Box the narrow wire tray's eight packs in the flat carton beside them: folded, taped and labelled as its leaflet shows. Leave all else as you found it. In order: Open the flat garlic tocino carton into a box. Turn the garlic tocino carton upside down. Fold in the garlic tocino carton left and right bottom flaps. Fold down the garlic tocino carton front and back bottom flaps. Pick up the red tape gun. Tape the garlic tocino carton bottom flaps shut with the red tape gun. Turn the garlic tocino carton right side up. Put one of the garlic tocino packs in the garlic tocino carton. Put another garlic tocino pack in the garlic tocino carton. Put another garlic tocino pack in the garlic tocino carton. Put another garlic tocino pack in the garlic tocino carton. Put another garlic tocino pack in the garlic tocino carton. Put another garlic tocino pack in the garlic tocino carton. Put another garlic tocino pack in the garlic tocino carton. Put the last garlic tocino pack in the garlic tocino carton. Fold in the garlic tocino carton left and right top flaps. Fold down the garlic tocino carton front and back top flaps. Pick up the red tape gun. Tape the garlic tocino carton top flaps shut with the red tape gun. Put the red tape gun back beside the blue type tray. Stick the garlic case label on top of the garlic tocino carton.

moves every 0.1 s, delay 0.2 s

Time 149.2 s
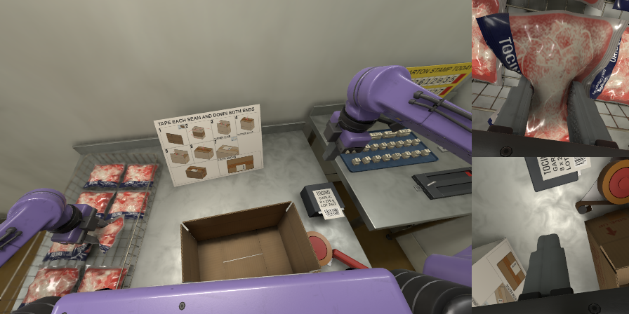C554 R564605327500600500507500400000e626566272 L390653286500600500499501600039e372588205 E496554

L500500500500500500492
L500499500
hold
hold
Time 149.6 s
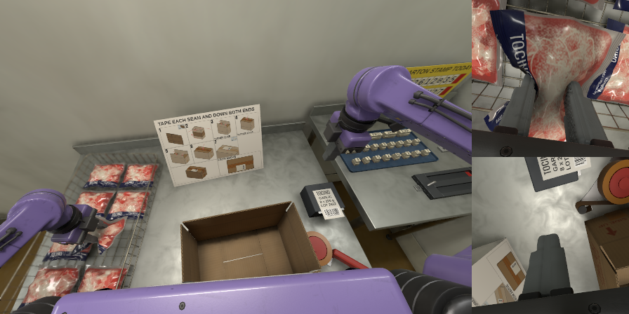C554 R564605327500600500507500400000e626566272 L390653286500600499499501600033e372588205 E496554

L500499500501500500492
hold
hold
hold
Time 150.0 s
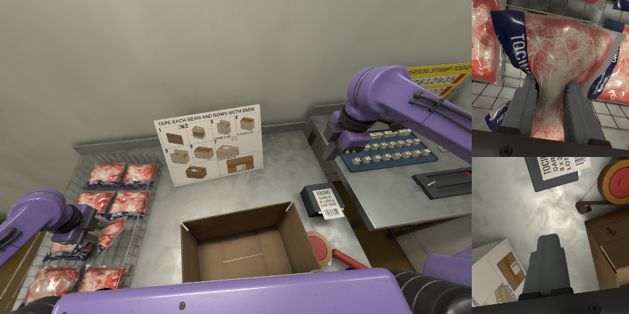C554 R564605327500600500507500400000e626566272 L390653286500600500499500600031e372588204 E496554

L500499500500500501492
hold
hold
hold
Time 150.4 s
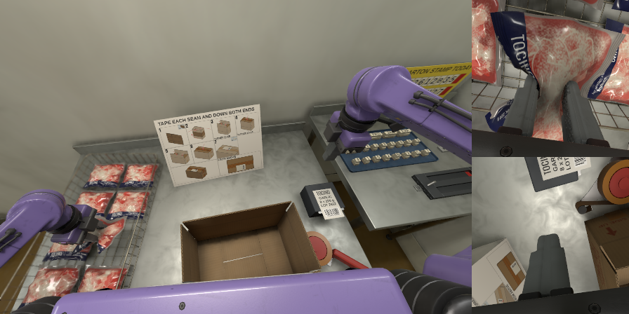C554 R564605327500600500507500400000e626566272 L390653286500600500499500600029e372588204 E496554

L501499500500500500492
hold
hold
hold
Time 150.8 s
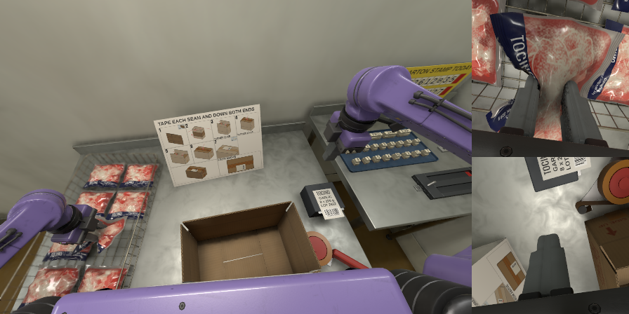C554 R564605327500600500507500400000e626566272 L390653286500600500499500600027e372588204 E496554

L500500499500500500492
hold
hold
L500499500
L500499500500500500492
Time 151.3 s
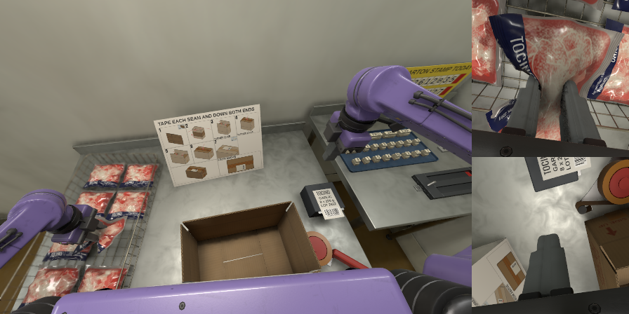C554 R564605327500600500507500400000e626566272 L390653286500600500499500600025e372588204 E496554

hold
hold
hold
L500499500500500500492
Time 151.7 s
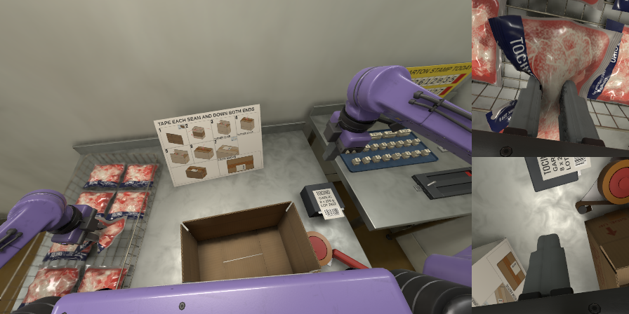C554 R564605327500600500507500400000e626566272 L390653286500600500499500600023e372588204 E496554

hold
hold
hold
L500499500500500500492
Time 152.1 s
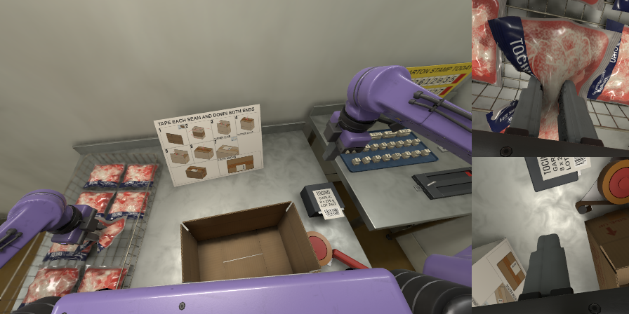C554 R564605327500600500507500400000e626566272 L390653286500600500499500600022e372588204 E496554

hold
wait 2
L501499500500500500492
hold
hold
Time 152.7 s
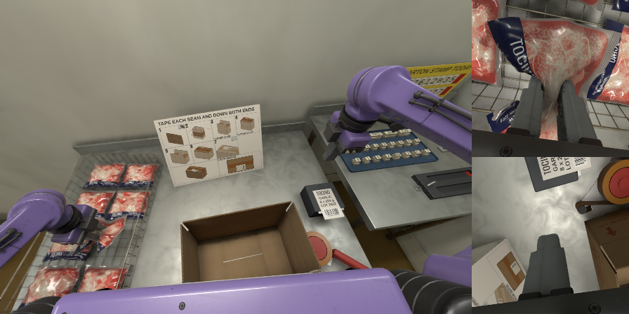C554 R564605327500600500507500400000e626566272 L390653286500600500499500600020e372588204 E496554

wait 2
L500499500500500500492
hold
L512490505498498499500
L532476514496496497500
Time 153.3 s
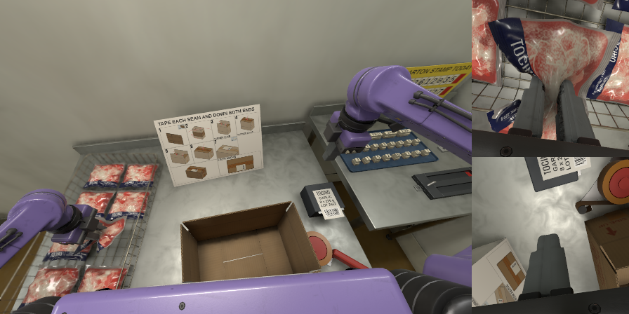C554 R564605327500600500507500400000e626566272 L390653286500600500499500600018e372588204 E496554

L551462522494494496500
L562457526493492496500
L565455526494491496492
L566454524496491497500
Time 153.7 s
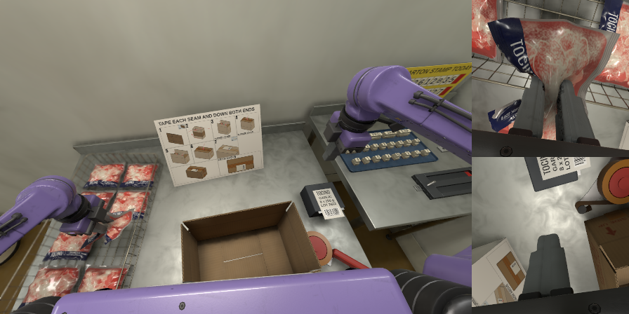C554 R564605327500600500507500400000e626566273 L400645290502600496494504600018e368584213 E496554

L567453521498492498500
L568454518500492499500
L570456515502493499500
L572458511503493499500
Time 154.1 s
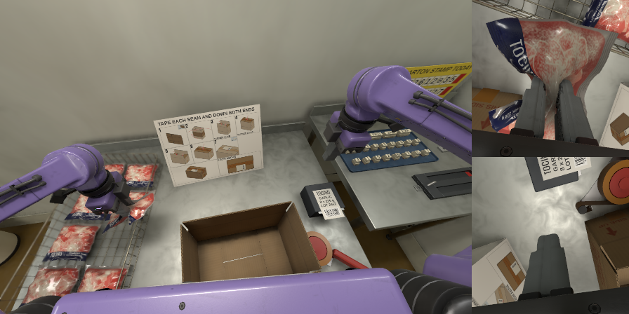C554 R564605327500600500507500400000e626566272 L419632297505600492486509599016e364574236 E496554

L574461505504495500492
L575465499504497500500
L577470491503499501500e542454556
L578476485502501501500
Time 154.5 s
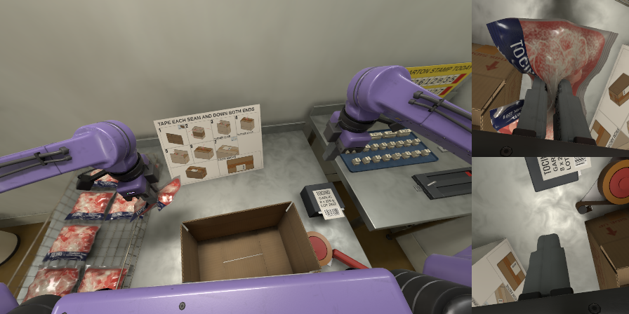C554 R564605327500600500507500400000e626566272 L445617302505600495478506597013e370559258 E496554

L578481479502502501495
L578486476501503501500e565462545
L578490472501503500500e571466539
L577492470501502500500e576471533
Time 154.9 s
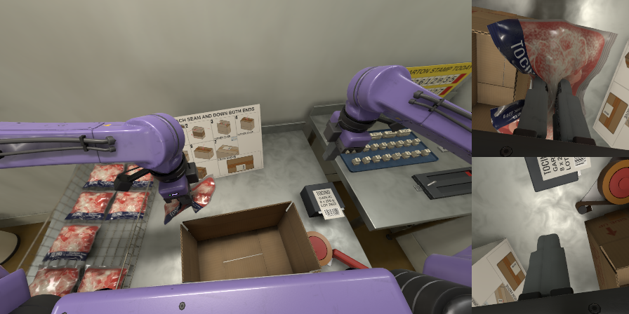C554 R564605327500600500507500400000e626566272 L470609297503600498478503598013e386543276 E496554

L577494469501502500500e579474525
L577495468501501500500e582479518
L576499467e584484511
L575505467501500500500e583489505
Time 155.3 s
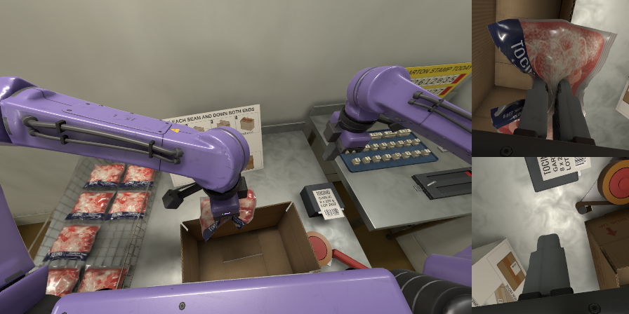C554 R564605327500600500507500400000e626566272 L495607288501600499481501598013e410533288 E496554

L561523473501499500492e573501505
L541546482e557514508
L521567492500500499496e541525513
L508578498e533531515
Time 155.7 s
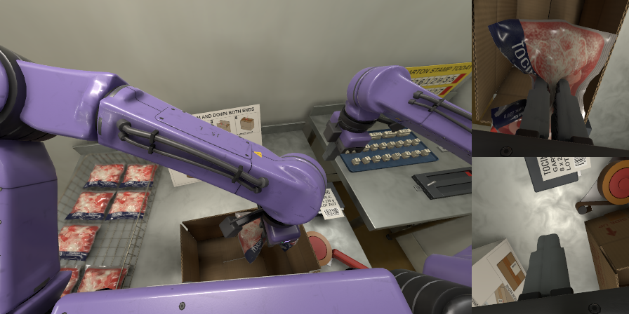C554 R564605327500600500507500400000e625566273 L518610278499600500480500598008e437528292 E496554

L504581501e530535515
L503582502e531538513
L505582502501500499497e531543512
L505581502501500499497e524556515
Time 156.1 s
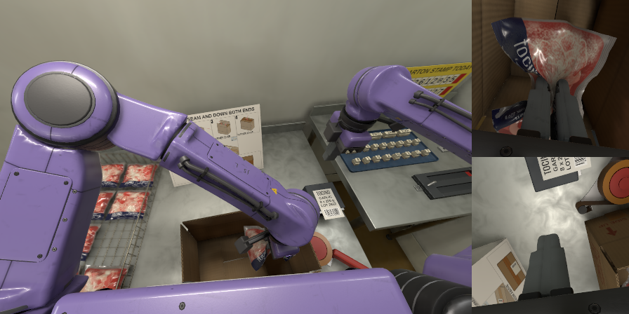C554 R564605327500600500507500400000e626566272 L522635276499600499481500598009e451537296 E496554

L505581502501500499497e514576518
L505581502500500498497e501593518
L503570502500500499497e492589512
L502552501500500499497e490569505
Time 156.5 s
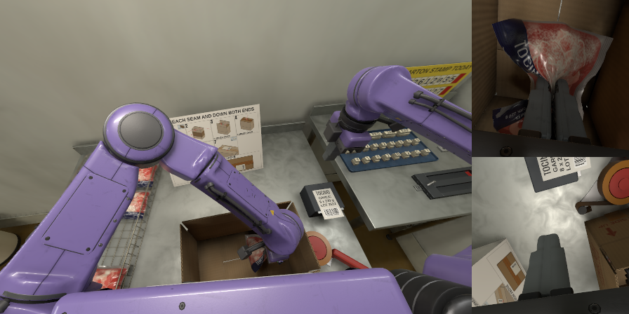C554 R564605327500600500507500400000e625566273 L523662277499600500480500598008e459555301 E496554

L501531501501500499497e491543501
Le494522500
hold
hold
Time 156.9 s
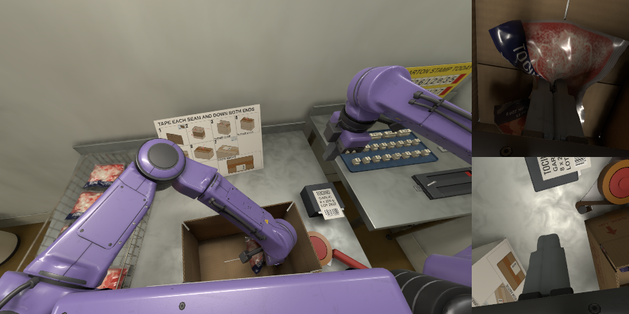C554 R564605327500600500507500400000e626566273 L525678277500600499480501598005e458579304 E496554

L498507503500500500497
hold
hold
hold
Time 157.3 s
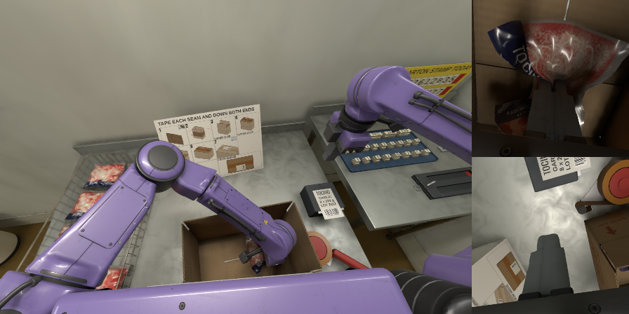C554 R564605327500600500507500400000e626566272 L525678277500600500480500598003e457581304 E496554

hold
hold
hold
hold
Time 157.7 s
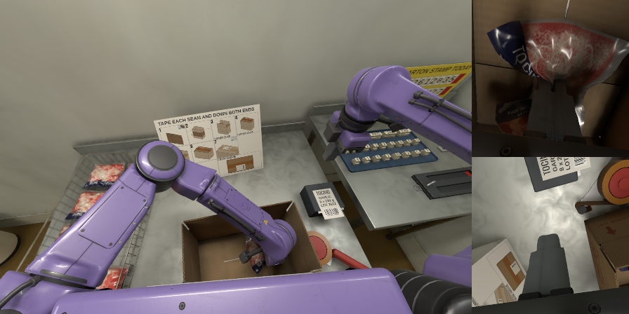C554 R564605327500600500507500400000e626566273 L525678277501600500480500598003e457581304 E496554

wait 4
L497506502500501501540
L497506502500501501540
L498506502500500501540
L499505501500500500540
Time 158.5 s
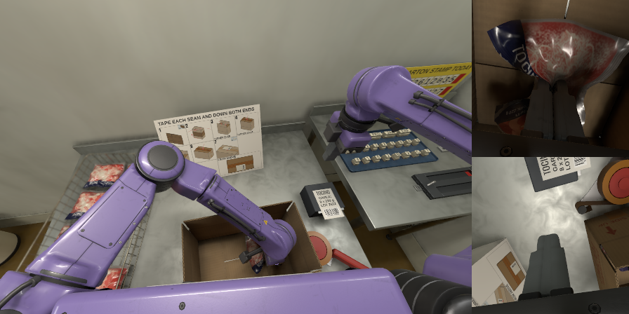C554 R564605327500600500507500400000e626566273 L525678277501600500480500598021e457581304 E496554

L499503501500500500538
hold
hold
hold
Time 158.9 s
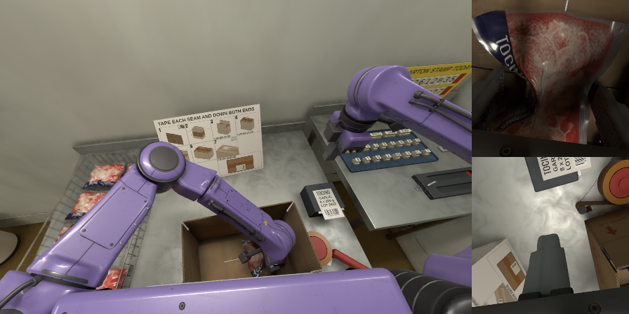C554 R564605327500600500507500400000e626566272 L524680277500600500480500598094e457582303 E496554

L499490501
L498465500e490477505
Re500500500 L496438500e485460506
L495420499e481451505
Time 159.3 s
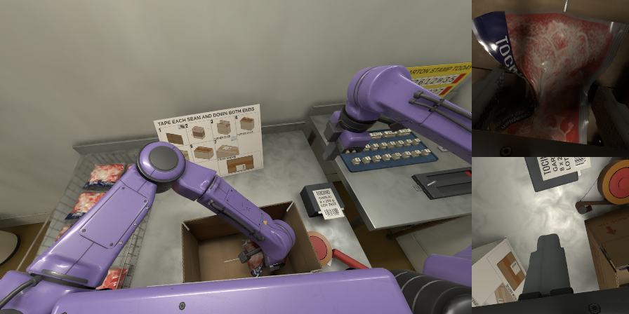C554 R564605327500600500507500400000e626566272 L524680277500600500480500598094e457581303 E496554

L495414499e479446502
L496413498e481447498
L496412499e481448494
L497412499e481450491
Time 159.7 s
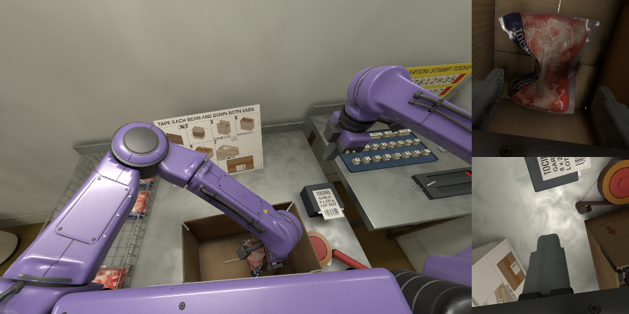C554 R564605327500600500507500400000e626566272 L523661277500600500480500598094e452567305 E496554

L493414500499500501500e478453489
L485418501498501501500e471458488
L470431504496502502500e458469490
L448457509493503503500e440488494
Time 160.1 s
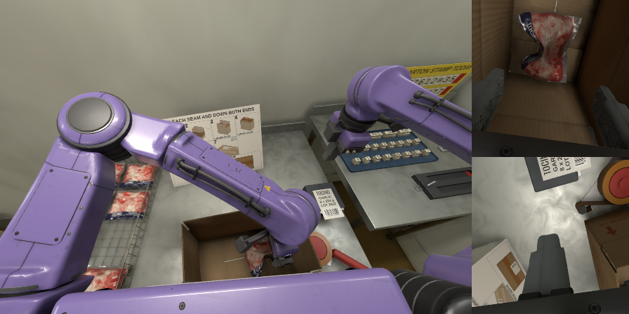C554 R564605327500600500507500400000e625566272 L522628277500600500480500598094e445550303 E496554

L429482513490504503500e425506495
L417500516489505503500e415518491
L413508516488505503500e412524483
L412512514488505503500e414530474
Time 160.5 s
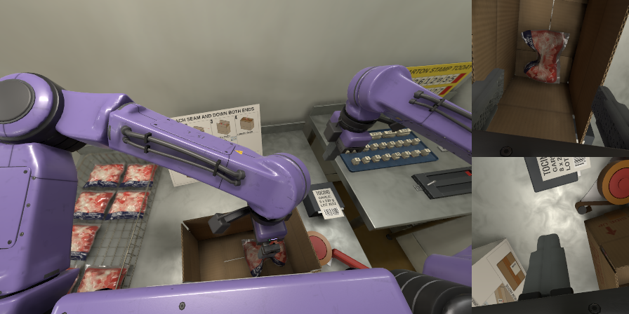C554 R564605327500600500507500400000e625566273 L511611279499600496483504598094e427544300 E496554

L413514511488505503500e417531464
L414517509488505502500e422532455
L414520508489505500500e429532445
L415523507490505499500e434532437
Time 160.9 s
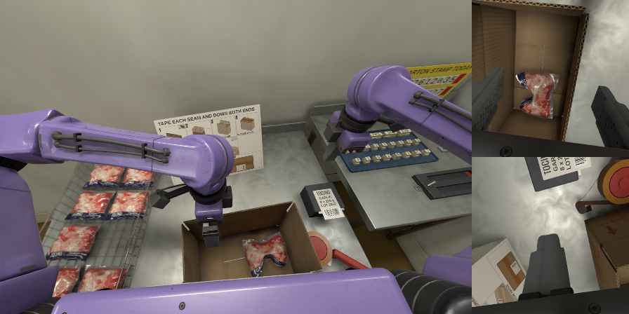C554 R564605327500600500507500400000e626566272 L480614284496598482489518598094e399553293 E496554

L415527506492504498500e444533431
L417529505495504497500
L418531504497503496500
L418532502501503496500
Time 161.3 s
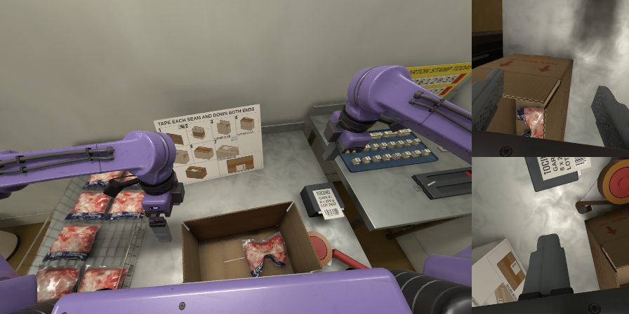C554 R564605327500600500507500400000e626566272 L453620287497596471494529596094e376564273 E496554

L417532501503502497500
L417532499506501497500
L416530498507500498500
L416530498508500499500
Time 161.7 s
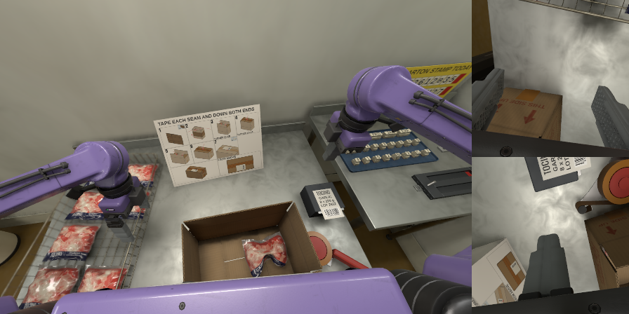C554 R564605327500600500507500400000e626566272 L426631288501595470499530595094e365572247 E496554

L415529497509499500500
L415528497510499501500
L414526496510499502500e511507455
L413526496511500503500e511507464
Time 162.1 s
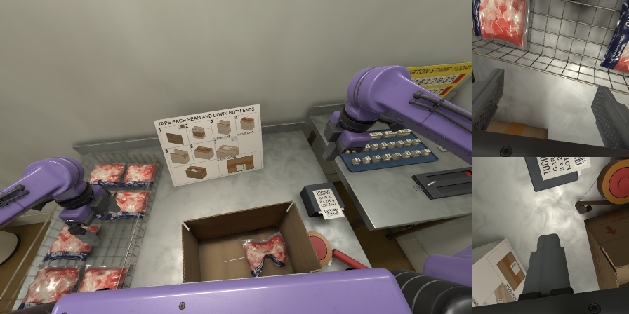C554 R564605327500600500507500400000e626566272 L399640288504598478499522598094e365576223 E496554

L413525497511500503500
L413525497512501503500
L423521497511501503500
L447514497
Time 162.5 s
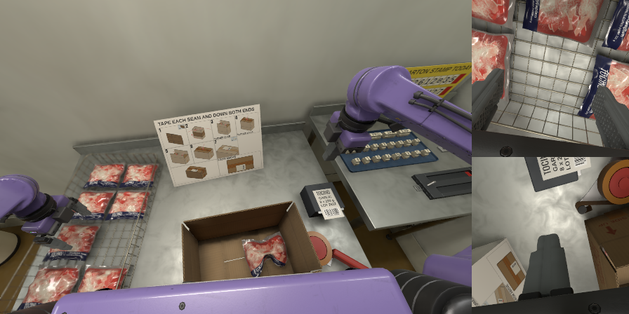C554 R564605327500600500507500400000e626566272 L371649287503599490498510599094e368579210 E496554

L473507498
hold
hold
hold
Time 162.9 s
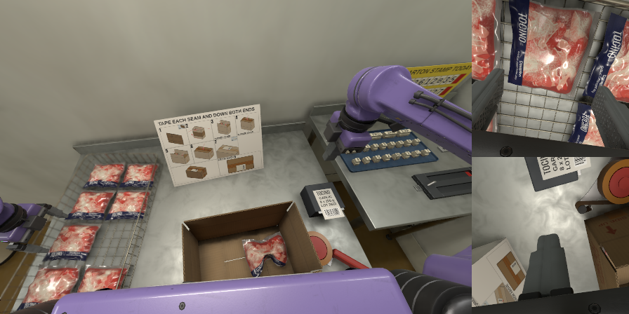C554 R564605327500600500507500400000e626566272 L352654286501600499499501600094e370581207 E496554

L500518499
L500536498
L501551496
L501553496
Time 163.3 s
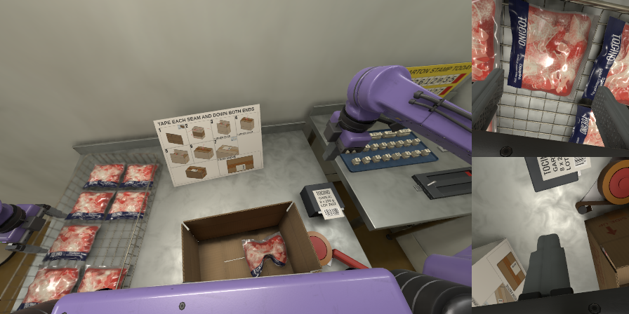C554 R564605327500600500507500400000e626566272 L351655286500600500499500600094e370581207 E496554

L501548497
L501542498
L500537499
L500534500
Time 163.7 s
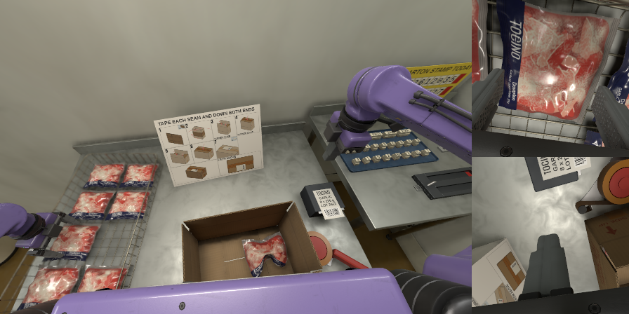C554 R564605327500600500507500400000e626566272 L352672285501600499499501600094e368581211 E496554

L500525499
L500518499500500500492
hold
L499512498498500499492
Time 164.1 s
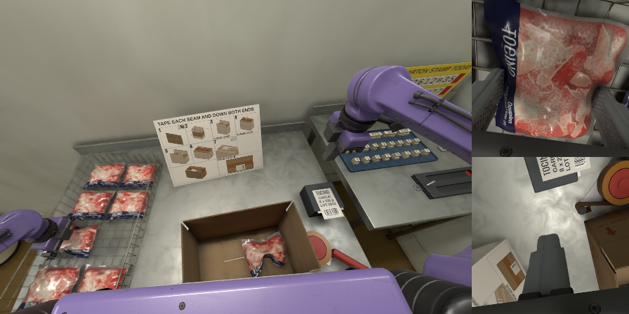C554 R564605327500600500507500400000e625566273 L351681286500600501499499600094e365581217 E496554

hold
L499511498498500500492
hold
L499510498499499499492
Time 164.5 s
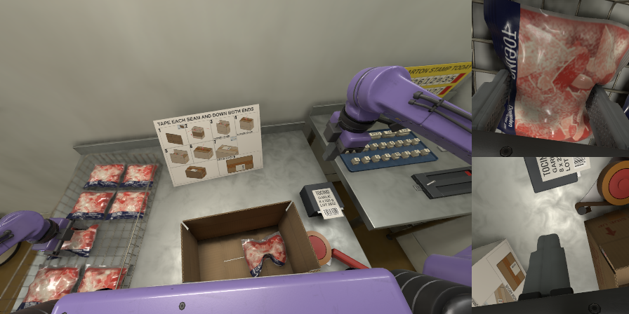C554 R564605327500600500507500400000e625566273 L351682286500600501499499600082e365581217 E496554

L499510498499499499500
L499510498499500499492
hold
L499510499499500499492
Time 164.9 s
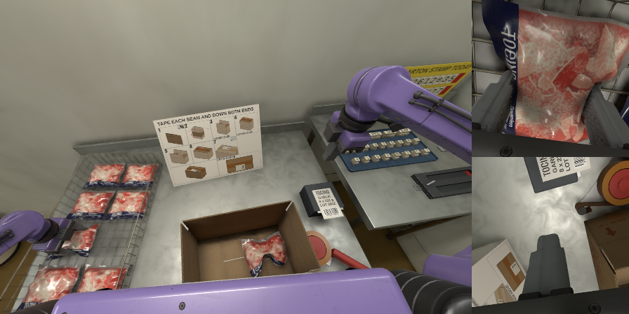C554 R564605327500600500507500400000e625566273 L351682286499600501499499600072e365581217 E496554

hold
L499510499499499499492
hold
L499510498500500500492
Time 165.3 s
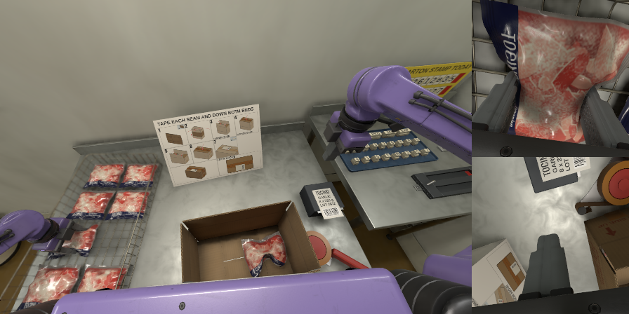C554 R564605327500600500507500400000e625566273 L351682286500600500499500600064e365581218 E496554

L499509498
L499508498499500500492
L499507497
L499506497
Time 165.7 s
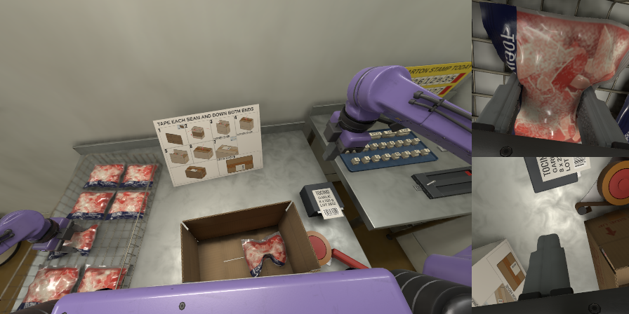C554 R564605327500600500507500400000e625566273 L351682286499600501499499600058e365581217 E496554

L499504497499500499492
L499500497
L499492497
L499481498
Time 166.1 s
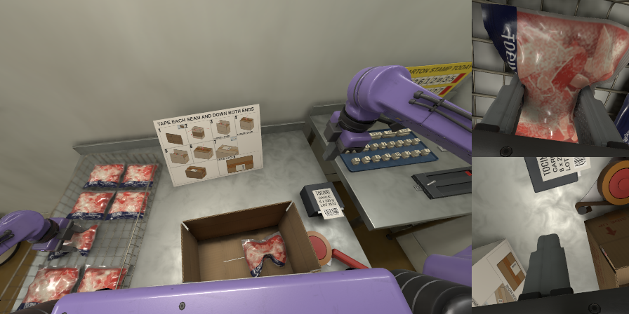C554 R564605327500600500507500400000e625566273 L351681286499600501499499600053e366581217 E496554

L499462499498500500492
L500443500499500500500
L501429500e510503473
L501429499e509501477
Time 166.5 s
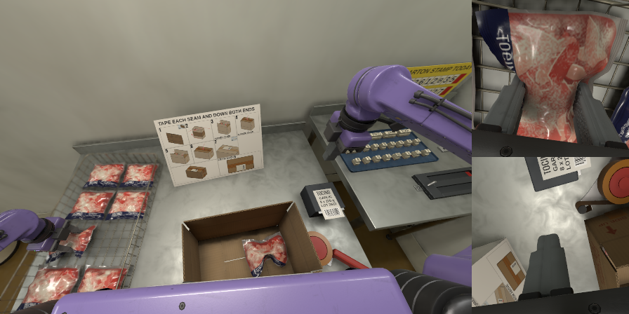C554 R564605327500600500507500400000e626566272 L352678285500600500499500600051e368581213 E496554

L500447500500500500492
hold
hold
L500498500
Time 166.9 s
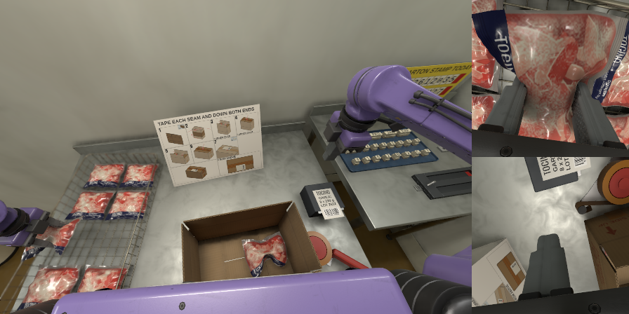C554 R564605327500600500507500400000e625566273 L352655285500600500499500600048e370582205 E496554

L500499500500500500492
hold
hold
hold
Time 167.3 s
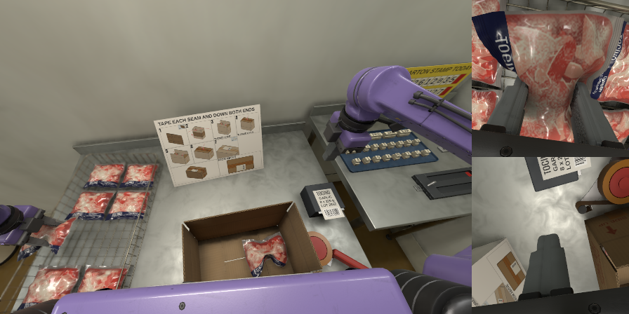C554 R564605327500600500507500400000e626566272 L352653285500600500499500600046e371581205 E496554

L500499500500500500492
hold
hold
hold
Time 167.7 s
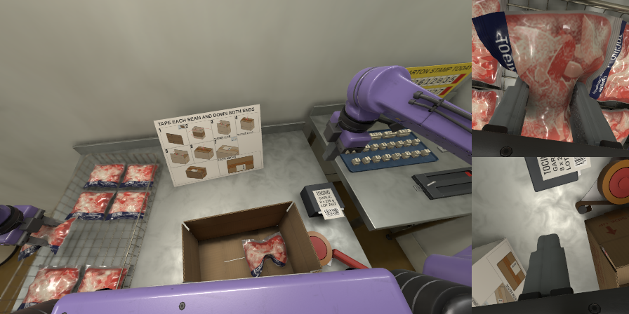C554 R564605327500600500507500400000e626566272 L352653285500600500499500600044e371581205 E496554

L501499500500500500492
hold
hold
hold
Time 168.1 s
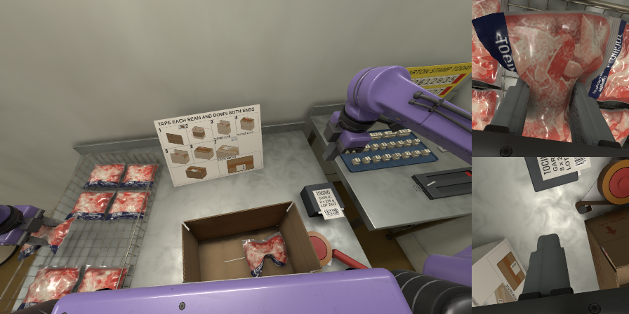C554 R564605327500600500507500400000e626566272 L352653285500600500499500600042e371581205 E496554

L500499499500500500492
hold
hold
L500500500
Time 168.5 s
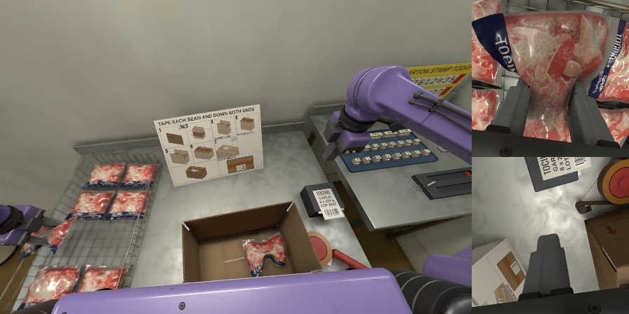C554 R564605327500600500507500400000e626566272 L352653285500600500499500600041e371581205 E496554

L500500500500500500492
hold
hold
hold
L501499500500500500492
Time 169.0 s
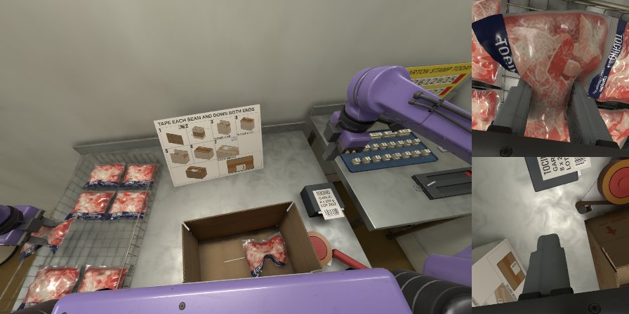C554 R564605327500600500507500400000e626566272 L352653285500600500499500600040e371581205 E496554

hold
hold
L500499500
L500499500500500501492
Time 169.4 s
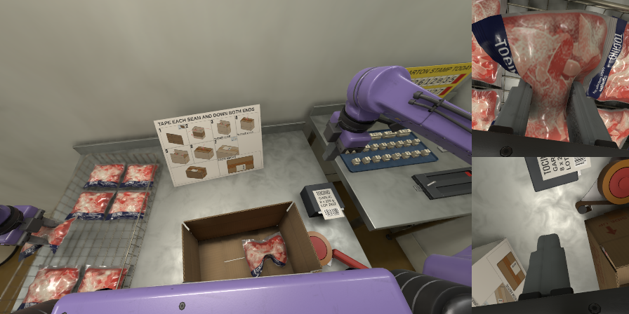C554 R564605327500600500507500400000e626566272 L352653285500600500499500600038e371581205 E496554

hold
hold
L500499500500500500500
hold
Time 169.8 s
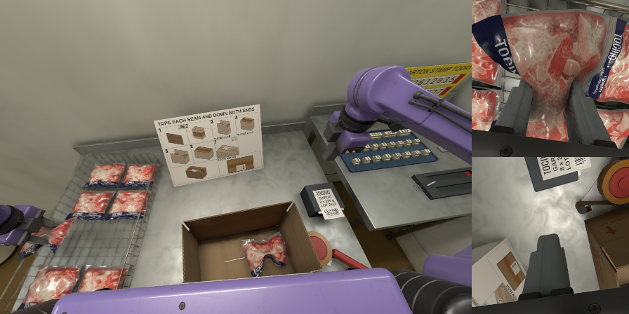C554 R564605327500600500507500400000e626566272 L352653285500600500499500600037e371581205 E496554

hold
hold
hold
L501499500500500500492
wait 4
